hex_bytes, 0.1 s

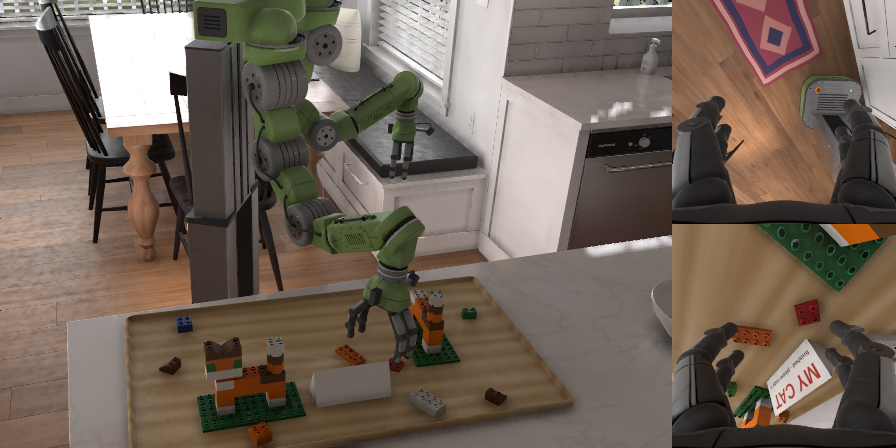R 117 920 1272, -11 99 -7, 74 3 -67, 103, tips 19 -60 147, 18 59 147, -18 59 147, -18 -59 147. L 231 909 2174, 0 100 0, -20 0 -98, 126, tips 18 74 147, 18 -74 147, -18 -74 147, -18 74 147. Base. Camera 982, 1 46 89, 100 -3 0

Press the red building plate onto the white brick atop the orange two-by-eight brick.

8008008008008008004B880081A8028007DE8008007DE800800822800800800800800800800000800800800800800800800800800800800800800800800
